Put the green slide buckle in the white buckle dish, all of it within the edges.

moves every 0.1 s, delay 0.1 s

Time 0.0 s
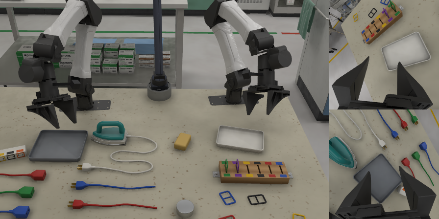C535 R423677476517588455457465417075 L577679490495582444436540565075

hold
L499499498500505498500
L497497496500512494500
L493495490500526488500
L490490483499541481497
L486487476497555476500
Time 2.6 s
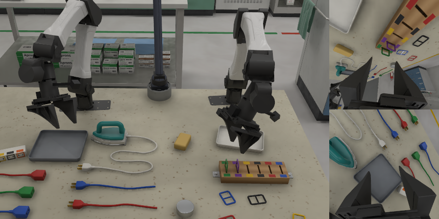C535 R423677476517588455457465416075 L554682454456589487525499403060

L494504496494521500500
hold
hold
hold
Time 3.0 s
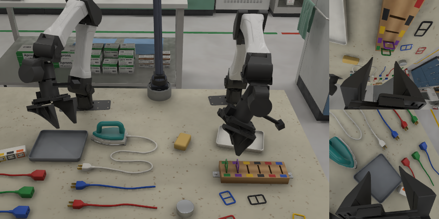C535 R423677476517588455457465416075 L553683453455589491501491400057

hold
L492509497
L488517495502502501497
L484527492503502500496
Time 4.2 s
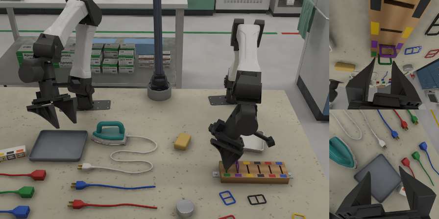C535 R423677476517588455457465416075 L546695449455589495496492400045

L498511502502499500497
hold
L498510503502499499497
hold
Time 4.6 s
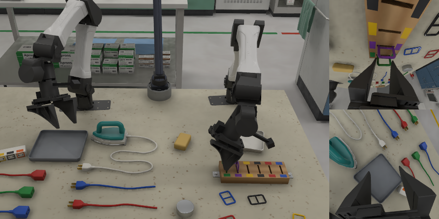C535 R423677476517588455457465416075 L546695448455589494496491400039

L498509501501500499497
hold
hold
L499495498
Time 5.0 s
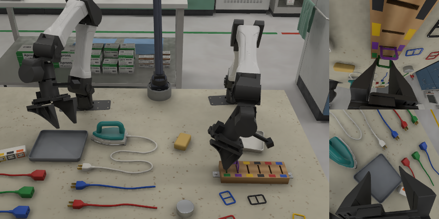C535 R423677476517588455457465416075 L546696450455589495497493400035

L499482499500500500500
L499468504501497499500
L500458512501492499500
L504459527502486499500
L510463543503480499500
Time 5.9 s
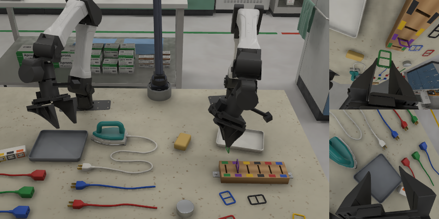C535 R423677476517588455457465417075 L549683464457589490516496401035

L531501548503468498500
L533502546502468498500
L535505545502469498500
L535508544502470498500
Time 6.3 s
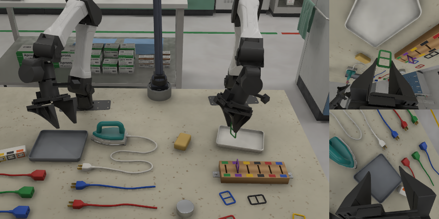C535 R423677476517588455457465416075 L557684481462591484542501409035

L531511540503473498500
L525512532502477498500
L516512520502483499500
L510510510500488499500
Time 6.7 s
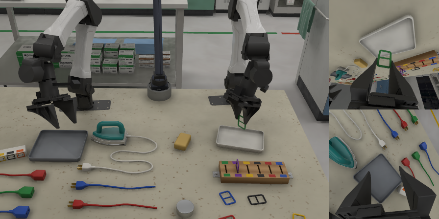C535 R423677476517588455457465416075 L566686494468592478564504423035

hold
hold
hold
hold
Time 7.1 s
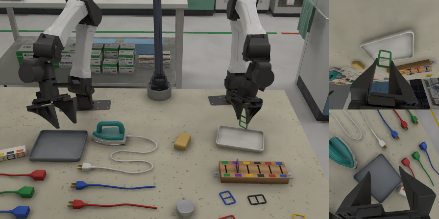C535 R423677476517588455457465416075 L568689496470592477570505428035

L503508498502498496500
L502516497506498493500
L501524494510498489500
L499531492512498487500
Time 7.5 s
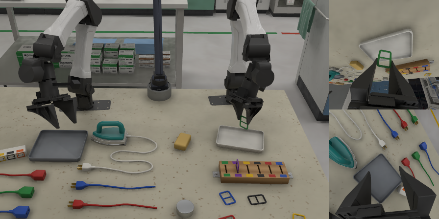C535 R423677476517588455457465416075 L568689496471593476570504429035

L497528488510498488500
L497521483506498489500
L496514478
L495512478
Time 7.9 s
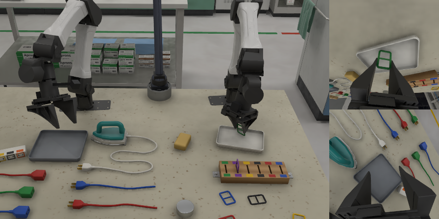C535 R423677476517588455457465416075 L566698495480597490570507429035

L495511479
L494511481
L495509482
L495508483
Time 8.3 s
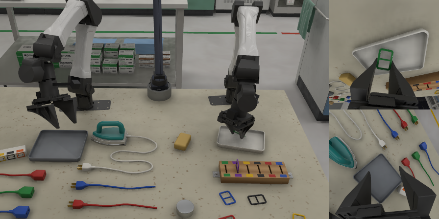C535 R423677476517588455457465416075 L564701492483598492571506429035

hold
hold
hold
hold
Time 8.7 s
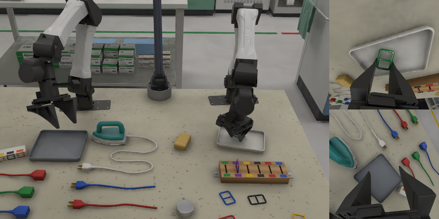C535 R423677476517588455457465416075 L563703490485598492571505430035

L498500490498499500515
L498498491
L499493491497499500500
L500487492496499501500
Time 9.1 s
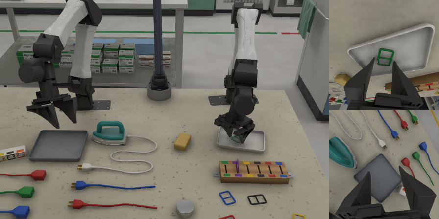C535 R423677476517588455457465416075 L563703490485598491571505430050

L500476494494499503500
L501462496492499504513
L502447500489500507500
L503437504487500508512
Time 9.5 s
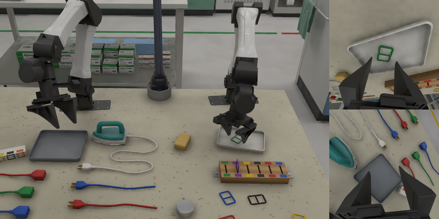C535 R423677476517588455457465416075 L563700489484598489572504430063

L504437509488501509500
L504444515491502508500
L504457516495502507500
L504469514498502506500
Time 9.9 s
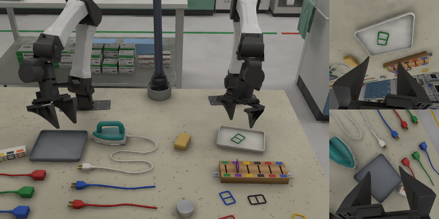C535 R423677476517588455457465416075 L565683489478594473573498432075

L502480511
L500488507500503503500
hold
hold
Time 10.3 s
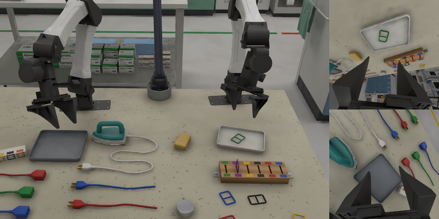C535 R423677476517588455457465416075 L566677492474593473573500431075

hold
hold
hold
hold
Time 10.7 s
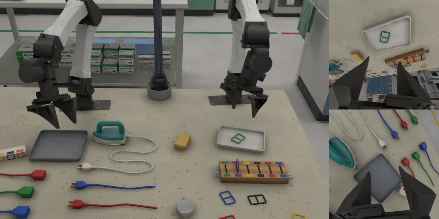C535 R423677476517588455457465416075 L566677493473593474572501430075

hold
hold
hold
hold
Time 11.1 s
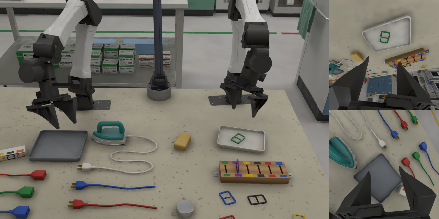C535 R423677476517588455457465416075 L566677493473593474572501430075

hold
hold
hold
hold
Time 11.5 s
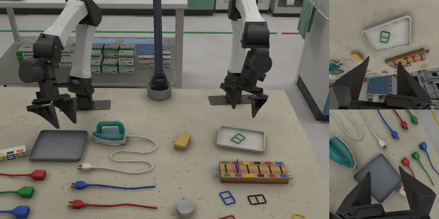C535 R423677476517588455457465416075 L566677493473593474572501430075

done
